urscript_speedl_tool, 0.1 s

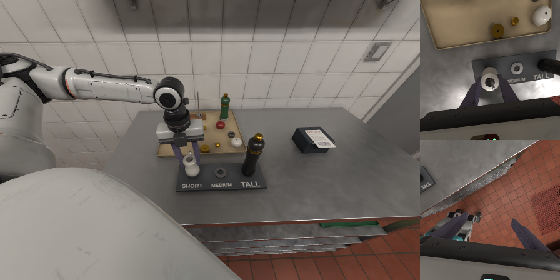R 475 180 -24, 0 100 0, 81 0 -59, 128. L -71 405 319, 9 100 1, 99 -9 6, 46. Base. Head 36 43. Camera 504, 0 68 73, 100 0 0

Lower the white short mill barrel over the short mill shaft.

speedl(in_tool([0.000, 0.000, 0.000, 0.00, 0.00, 0.00]), a=5) # right
rq_move(0) # right
speedl(in_tool([0.018, 0.009, 0.002, 0.00, 0.00, 0.00]), a=5) # left
rq_move(184) # left
set_base([0.000, 0.000, 0.00])
set_head([0.00, 0.00])
